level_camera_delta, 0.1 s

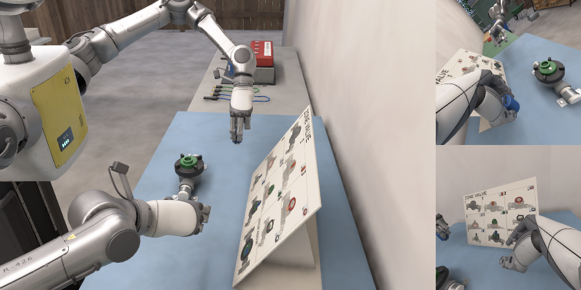R -67 486 528, 14 64 75, 98 0 -19, 16, tips 15 28 134, 17 74 135, 7 47 80, -11 44 71. L 50 498 881, 1 100 -1, 8 0 100, 24, tips 15 -30 134, 26 -71 135, 7 -71 135, -11 -47 60. Base. Camera 637, -1 52 85, 100 2 0

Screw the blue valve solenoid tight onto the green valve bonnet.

R500500500500500500500t500501500i500499500m500500500r500500500 L440492476500513502485t501482495i499510497m500508497r500501500 B500500500
